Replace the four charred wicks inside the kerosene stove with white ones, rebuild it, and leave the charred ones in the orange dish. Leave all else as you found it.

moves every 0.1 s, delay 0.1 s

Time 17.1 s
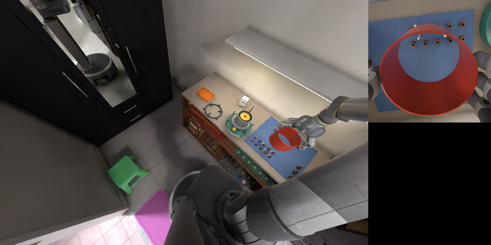C561 R655672315500600500452500588122t500426676i530564678m500570678r470564678e599541264

R530530470500501500500
R529532470500502499500
R528533473
R526535476500501500500
R520534480500501500500
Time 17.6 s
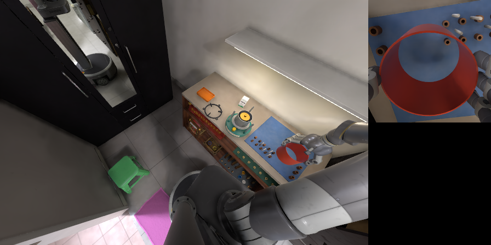C561 R672690299500600500454500589122t500426676i530564678m500570678r470564678e614552262

R512531487
R505523495
R501515499
R500508500
hold
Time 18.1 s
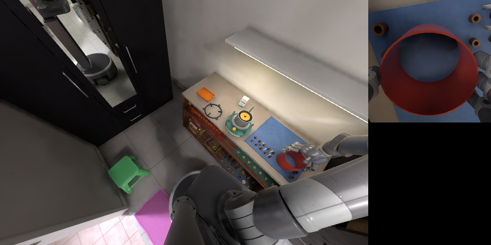C561 R677704294500600500455500589122t500426676i530564678m500570678r470564678e620560262

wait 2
Rt500509501i500497500m500493500r500497500
R500500500t500503501i500499500m500498500r500499500
Rt500499500i500501500m500501500r500501500
R500499500t500498500i500502500m500502500r500502500
R500498500t500497500i500503500m500503500r500503500
R500497500t500496500i500504500m500504500r500504500
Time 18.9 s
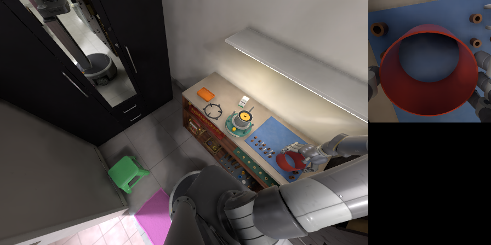C561 R677704294500600500455500589127t500423676i530566678m500573678r470566678e620559262

R500492500t500492500i500513500m500509500r500513500
R499486500t500495500i500512500m500506500r500512500
R498476502t500498500
R495468506500501499500
R485466515501503498500
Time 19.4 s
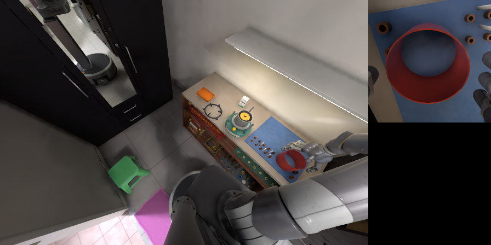C561 R676693295501600500456500590139t500417676i530579678m500580678r470579679e615553261

R474469524502505497500
R468474531502507495500
R465479534502509494500
R464482535502509494500
R463484536502509494500
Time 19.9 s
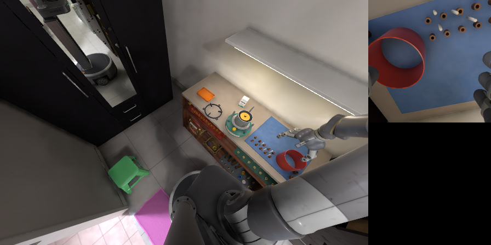C561 R658679312511599504469500595139t500417676i530579678m500580678r470579678e596540266

R463486536501508494500
R463488537501508494500
R462490537501509494500
R462491537501509493500
R462492537501508493500
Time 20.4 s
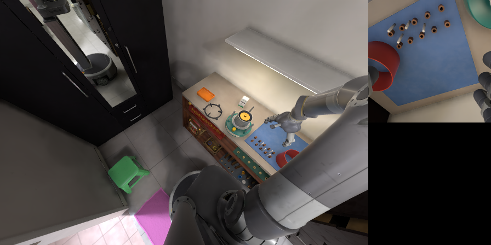C561 R638673332524597503485500599139t500417676i530579678m500580678r470579678e576536277

R462493538501508494500e462502522
R462494538500509494500e462506523
R461496538500509493500
R461499538500508493500
R463501536500507494500
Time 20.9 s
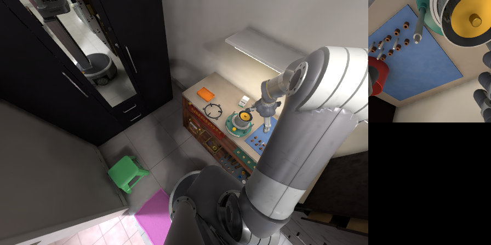C561 R616670353536593499502500600139t500417676i530579678m500580678r470579678e556539289

R469505531500505495500
R477509524500503497500
R487511513
R496512505
R500508501500500500500
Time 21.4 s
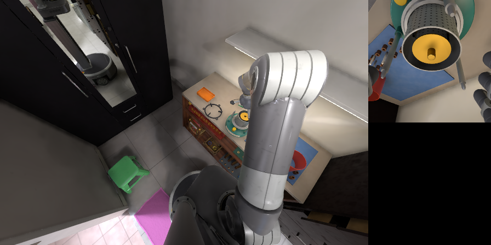C561 R606675364540591497508500600139t500417676i530579678m500580678r470579678e548546298

R500502500
hold
hold
R500507500t500506500i500497499m500495500r500497499
R500515500t500514500i500489499m500487500r500489499
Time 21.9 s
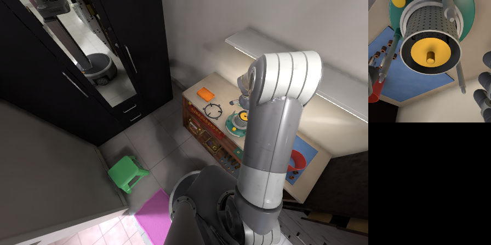C561 R605676364540591496508500600137t500419676i530578678m500579678r470578678e548547299

R500523500i500488500m500487500r500489500
R500528500i500494500m500494500r500495500
R500524500t500499500r500499500
R500516500t500502502i500495501m500495501r500494501
R500508499t500498500i500497500m500498500r500497500
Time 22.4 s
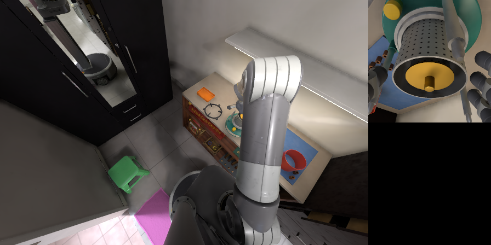C561 R605689364541591496508501600116t500428676i530568678m500567678r470568678e548554305

Rt500504500
Rt500510500i500495500m500495500r500496500
Rt500503499i500501500m500501500r500500499
Rt500504500i500497500m500497500r500497500
Rt500503500i500493500m500493500r500493500
Rt500510500i500488500m500488500r500487500
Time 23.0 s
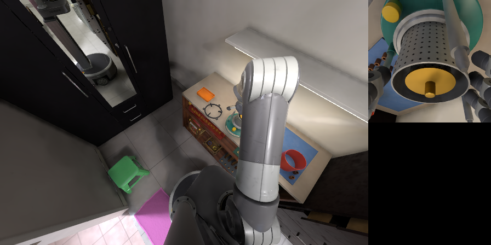C561 R605689364540591496508500600105t500435676i530563678m500563678r470563678e548554305

Rt500510500i500488500m500488500r500488500
Rt500509500i500488500m500502500r500488500
Rt500498500i500501500m500498500r500501500
Rt500502500i500501500m500495500r500501500
Rt500507500i500499500m500492500r500499500
R500499500t500509500i500497500
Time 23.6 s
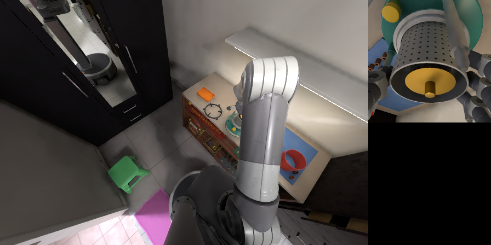C561 R605689364540591496508500600095t500439676i530552678m500557678r470551678e548554305

R500492500t500512500i500493500m500489500r500494500
R500483500m500488500r500494500
R500472500
R500463500
R500459500
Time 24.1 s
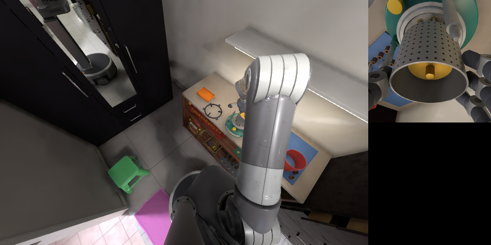C561 R605678364540591497508500600093t500440676i530550678m500556678r470549678e548548299

R500460500
R500467504500500500500
R498475509500499500500
R495487521500495500500
R493497533500492500500
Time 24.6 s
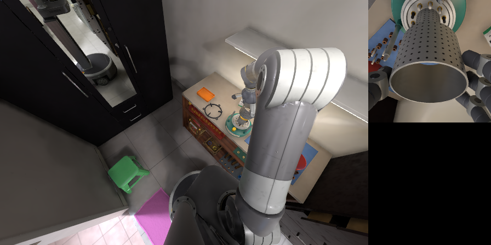C561 R604662369540592499504499600093t500440676i530550678m500556678r470549678e548543293

R492509541499490500500
R491517545500488499500
R491523544501487499500
R490527542501487500500
R491532539501487500500
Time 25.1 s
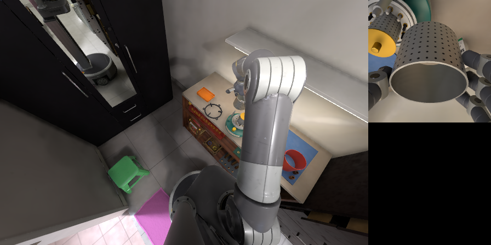C561 R599671393540591507482501598093t500440676i530550678m500556678r470549678e550556307

R491535536501487500500
R491538533501487500500
R492541529501487500500
R494545522501488500500
R495546516501491500500
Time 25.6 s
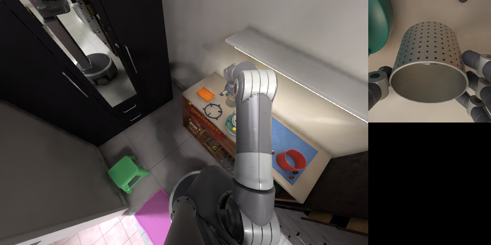C561 R594694410538591515460501592093t500440676i530550678m500556678r470549678e552575318

R497540508501494501500
R499533503
R500522500
R500513499
R500505500
